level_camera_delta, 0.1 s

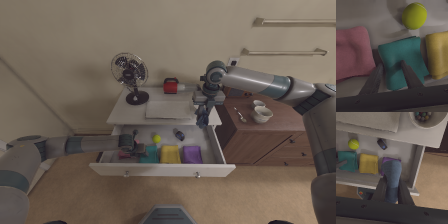R 179 446 404, 0 100 0, 100 0 1, 23. L -174 755 351, 16 97 20, 99 -16 -4, 52. Base. Head 0 44. Camera 786, 0 70 72, 100 0 0

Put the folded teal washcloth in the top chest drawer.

R500500500500500500499 L500500500500500500499 B500500500
